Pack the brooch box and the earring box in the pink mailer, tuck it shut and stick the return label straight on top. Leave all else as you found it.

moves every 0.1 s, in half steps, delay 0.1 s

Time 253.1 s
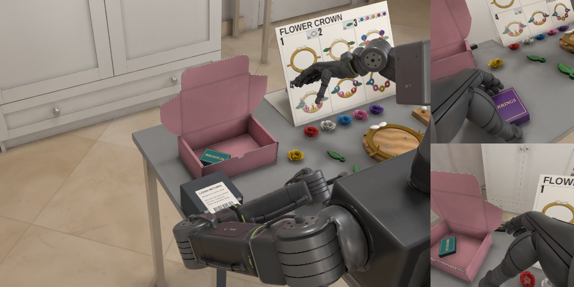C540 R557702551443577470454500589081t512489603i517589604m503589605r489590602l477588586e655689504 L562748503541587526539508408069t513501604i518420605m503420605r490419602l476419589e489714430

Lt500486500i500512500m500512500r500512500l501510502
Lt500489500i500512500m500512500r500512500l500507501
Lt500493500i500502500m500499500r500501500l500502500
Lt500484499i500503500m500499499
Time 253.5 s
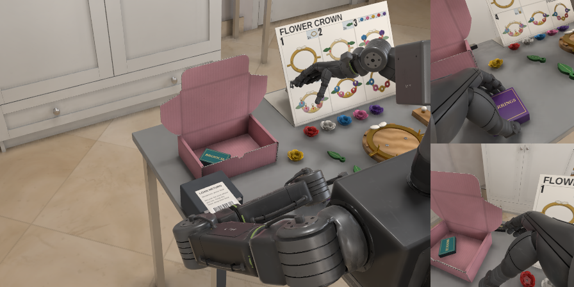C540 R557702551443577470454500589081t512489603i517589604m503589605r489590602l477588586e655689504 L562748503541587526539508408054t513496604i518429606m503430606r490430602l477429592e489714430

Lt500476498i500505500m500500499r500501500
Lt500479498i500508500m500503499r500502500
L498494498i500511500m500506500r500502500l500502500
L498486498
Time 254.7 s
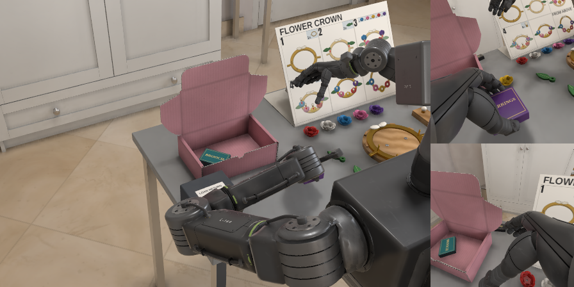C540 R557703551443577470454500589081t512489603i517589604m503589605r489590602l477588586e655689504 L556733510541587527540509409053t513492605i518427606m503427605r489427602l477430592e485705433

L416450582e485454513
L414460584502494500500e491458513
L411470586
L409480588500494500500
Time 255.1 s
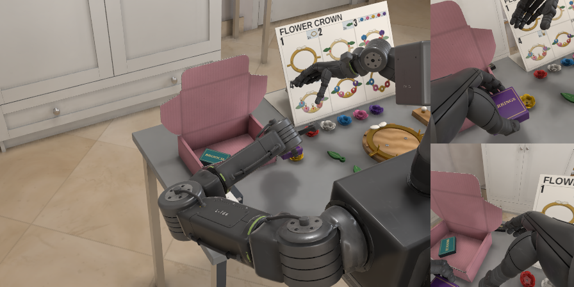C540 R557702551443577470454500589081t512489603i517589604m503589605r489590602l477588586e655689504 L542725524539588528542510410053t513492605i518427606m503427605r489427602l477430592e482697436

L409492588500494498500
L413502586500494498500
L424506575
L442508556502496500500t499481497l500501500
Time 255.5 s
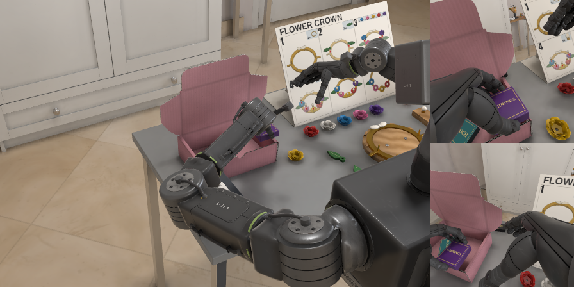C540 R557702551443577470454500589081t512489603i517589604m503589605r489590602l477588586e655688504 L526723541540587528544508411053t513492605i518427606m503427605r489427602l477430592e484692440

L461506535502496500500
hold
hold
L498500500
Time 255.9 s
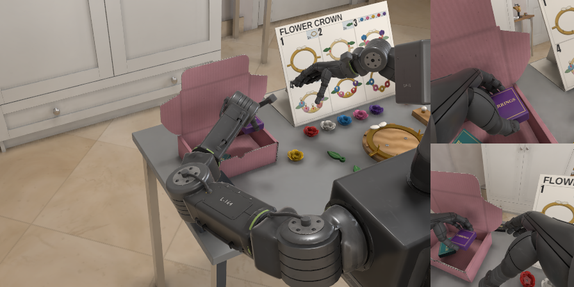C540 R557702551443577470454500589081t512489603i517589604m503589605r489590602l477588586e655688504 L520724547539587529546509411053t512493604i518427606m503427605r489427602l476431592e486692442

hold
hold
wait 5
L500506496
L500516496
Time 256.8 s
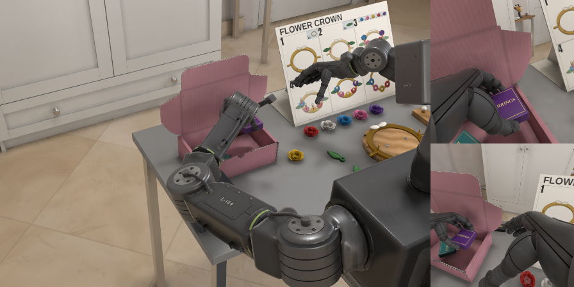C540 R557702551443577470454500589081t512489603i517589604m503589605r489590602l477588586e655688504 L520725547539587529546509412053t512493604i518427606m503427605r489427602l476431592e486692442

L500536496e506512500
L500554496e508518501
L500570496
L500578496
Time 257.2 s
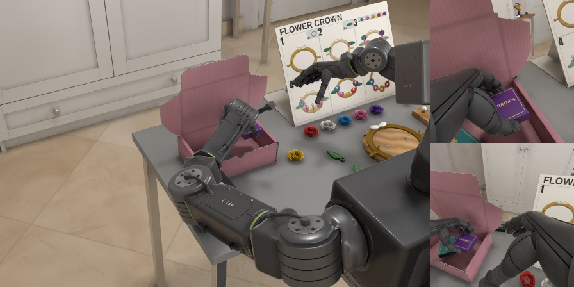C540 R557702551443577470454500589081t512489603i517589604m503589605r489590602l477588586e655688504 L520731547539587529546509412053t512493604i518427606m503427605r489427602l476431592e487694442

L498574496
L498566496
L500552496500500500500
L500538498
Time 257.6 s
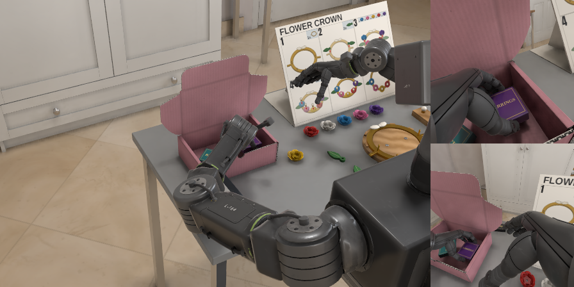C540 R557702551443577470454500589081t512489603i517589604m503589605r489590602l477588586e655689504 L520743547539587529546509412053t512493604i518427606m503427605r489427602l476431592e489699441

L500526498
L498516498
hold
hold
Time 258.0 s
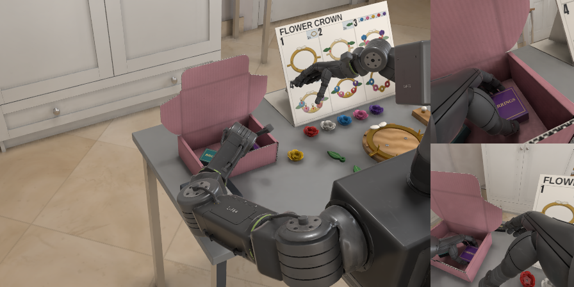C540 R557702551443577470454500589081t512489603i517589604m503589605r489590602l477588586e655689504 L520748547539587529546509412053t512493604i518427606m503427605r489427602l476431592e491702441

hold
hold
hold
hold
hold
hold
Lt501481498i499511499r501503500l502500500
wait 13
Lt500480498m501505500r500502500l500501500
hold
hold
Lt500490500i500505500m500503500r500501500
Lt500501500i500501500m499500500r501500500l501500500
Li500499500m500499500r500499500l500499500
Lt500501500i500498500m500498500r500498500l500497500
Lt500501500i500498500m500497500r500497500
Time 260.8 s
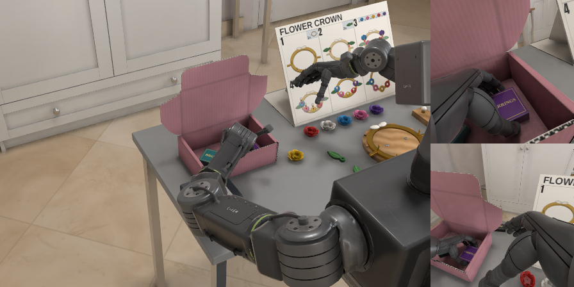C540 R557702551443577470454500589081t512489603i517589604m503589605r489590602l477588586e655689504 L520748547539587529546509412057t513495604i517425605m504425606r490426602l476429592e491702441

Lt500502500i500497500m500497500r500497500l501496500
Lt500508500i500494500m500494500r500493500l501491498
Lt500507500i500496500m500496500r500495500
L500498496t500504500
Lr499500500l500498499
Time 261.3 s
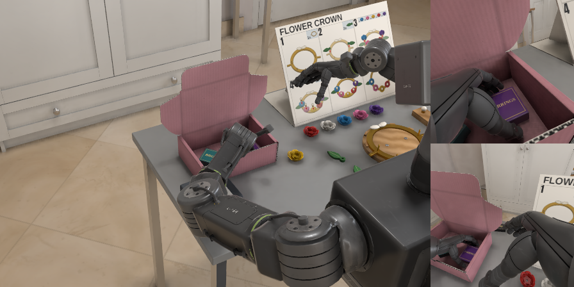C540 R557702551443577470454500589081t512489603i517589604m503589605r489590602l477588586e655689504 L520748547539587529546509412069t513502604i518420605m504420606r490419602l477420590e491702441

R496494496502500500500 L500494496
R490484495508500499500 L500484498
R478468492518498497500 L500466498
R463450491528498496500 L500442498
R446436492536496495500 L496420494500500498500e478462502
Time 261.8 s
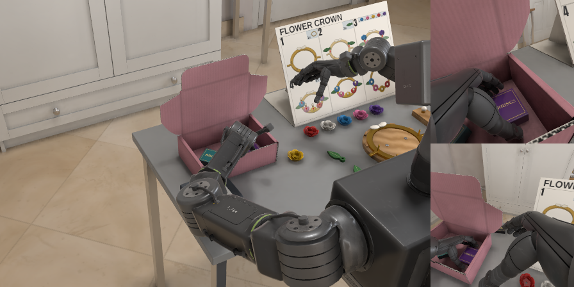C540 R555700551444579474453495588081t512489603i517589604m503589605r489590602l477588586e653687505 L520745547539587529546509412069t513502604i518420605m504420606r489420602l478421590e490700441

R430426495543496493500 L493404485
R418424500547496493500 L482406469503500492500
R408426503549496494500 L466424443503498486500
R399432507549496494500e410470521 L448446418505496482500
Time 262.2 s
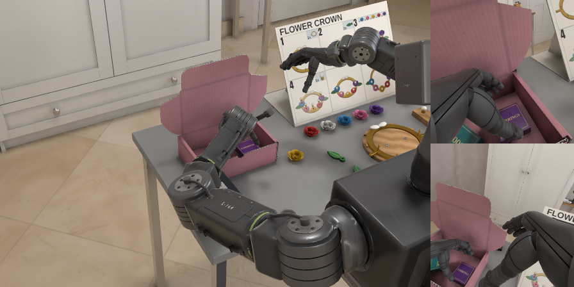C540 R544689552447585492451477584081t512489603i517589604m503589605r489590602l477588586e643684509 L519730544541586530547509412069t513501604i518420605m504420606r489420602l478421590e483695438

R393442510549496494500e404470517 L433468397505494480500
R391456512549496494500 L426480384506494478500
R391470514549498494500 L423488378506496478500
R393492514549498494500 L423492378504496478500e434494367
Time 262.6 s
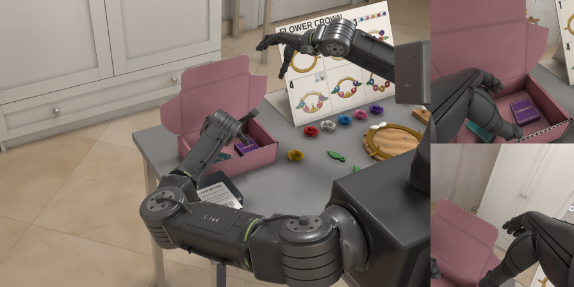C540 R529680554451586511448460575081t512489603i517589604m503589605r489590602l477588586e631680512 L510725531548581534550507414069t513501604i518420605m504420606r489420602l478421590e473696425

R397510514549498494500 L425496380504496478500e444486368
R405534515549496494500 L436500395501496480500
R415552514547496493500 L450504418501498482500
R431562511540498495500 L470504448501498486500
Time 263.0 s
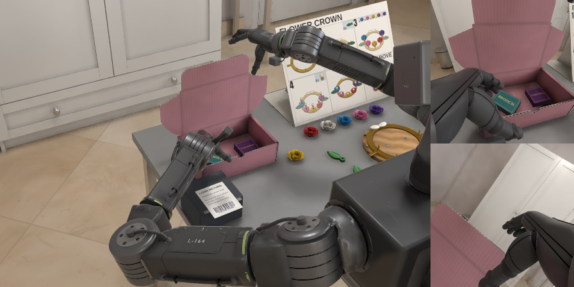C540 R512680558454582533444444562081t512489603i517589604m503589605r489590602l477588586e616680511 L498724513556574537553503415069t513501604i518420605m504420606r489420602l478421590e463694404

R449558506530498496500 L484504473
R470544504520498497500
hold
R498510500506500500500
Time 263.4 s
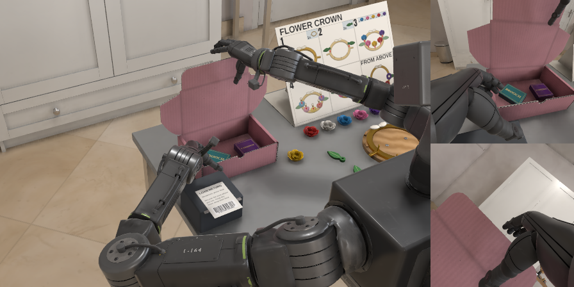C540 R501690560456576548441435548081t512489603i517589604m503589605r489590602l477588586e607686508 L493724506560571538554500416069t513501604i518420605m504420606r489420602l478421590e461693396

hold
hold
L502498498
hold
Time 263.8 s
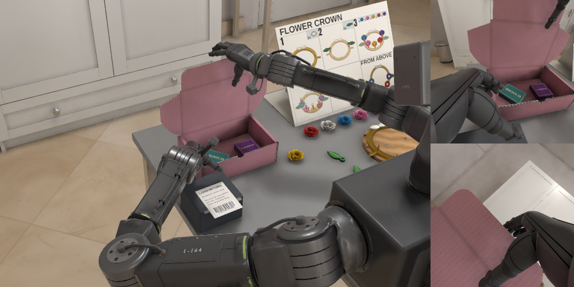C540 R501691560456575550442434547081t512489603i517589604m503589605r489590602l477588586e606687508 L493724506560571538554500416069t513501604i518420605m504420606r489420602l478421590e461693396

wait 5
R500500502 L504502500t500502500i500498500m500498500r500498500l499496498
R500504504502500500500 L506506500t500508499i500494500m500492500r500492500l499494497
R495512510504500502500 L510514503t500509499i500493500m500491500r500490500
R495518512506500504500 L512520503i500494499l500494497
R493522516508500505500 L514522503i500497499l499494497
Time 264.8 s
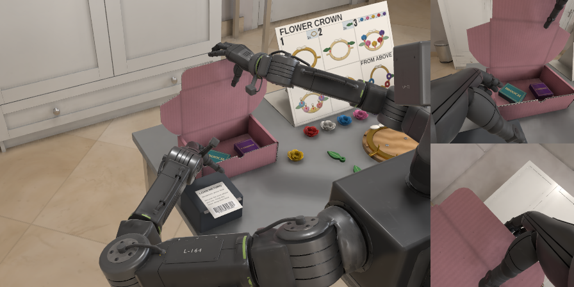C540 R500692561456574550442433547081t512489603i517589604m503589605r489590602l477588586e605688507 L494726506560571538554500416080t513509604i518413605m503412606r489411603l477418589e461694397

R495524516510500505500 L512520503
R497522510516500507500 L510514501
R500518502523500512500
R505512492531500516500
